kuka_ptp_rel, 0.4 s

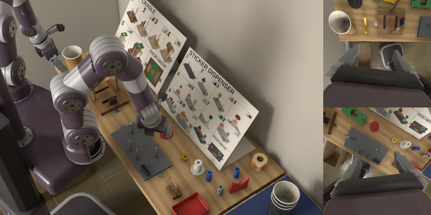R joints 31 -3 40 129 79 17 47, 313 -264 226, 30 15 -94, 43 -90 -1, 94. L joints 31 13 16 143 103 17 23, 317 270 229, 31 -14 -94, -42 -91 0, 94. Torso joints 803. Base. Camera -391 -935 1504, 48 43 -76, 67 -74 -1

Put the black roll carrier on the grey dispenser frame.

R: PTP_REL {A1 -0.14, A2 -0.20, A3 0.06, A4 0.12, A5 0.12, A6 -0.06, A7 0.01}
L: PTP_REL {A1 0.24, A2 0.08, A3 -0.06, A4 0.01, A5 -0.21, A6 0.08, A7 -0.02}
SET_base({forward 26.6, left -49.0, turn_left -11.65})
